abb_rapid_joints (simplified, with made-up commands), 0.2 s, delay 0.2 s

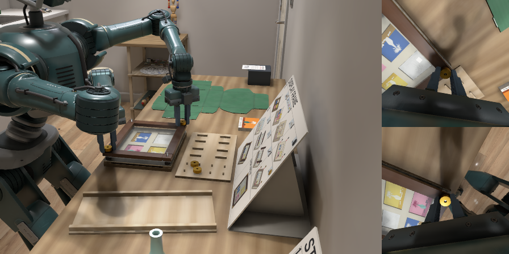R joints 88 25 -97 139 -97 87 167, 235 -61 61, 0 -1 -100, -80 -60 0, 24. L joints 104 43 -114 112 -86 73 -166, 419 173 61, 0 0 -100, 79 61 0, 24. Torso joints 329. Base. Camera 660 -1060 588, -16 90 -40, 99 17 0
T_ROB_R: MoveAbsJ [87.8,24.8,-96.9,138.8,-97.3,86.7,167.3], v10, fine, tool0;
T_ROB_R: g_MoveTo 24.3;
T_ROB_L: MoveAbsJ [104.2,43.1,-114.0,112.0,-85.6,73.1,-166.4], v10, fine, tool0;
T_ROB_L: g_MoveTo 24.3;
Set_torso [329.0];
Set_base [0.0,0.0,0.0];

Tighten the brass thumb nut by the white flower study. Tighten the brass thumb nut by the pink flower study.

T_ROB_R: MoveAbsJ [88.7,24.8,-97.7,138.9,-97.2,85.8,138.6], v20, fine, tool0;
T_ROB_R: g_MoveTo 39.3;
T_ROB_L: MoveAbsJ [104.4,42.9,-114.3,111.9,-85.4,72.9,-137.5], v10, fine, tool0;
T_ROB_L: g_MoveTo 39.3;
Set_base [-0.1,-0.1,0.0];
